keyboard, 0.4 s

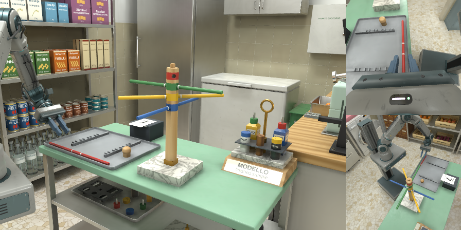R -440 396 1187, 65 64 -42, -54 -1 -84, 26. Base. Camera 482, 1 26 97, 100 -2 0

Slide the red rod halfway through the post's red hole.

> d18 f1 s17 e4 B 13 0 3.1
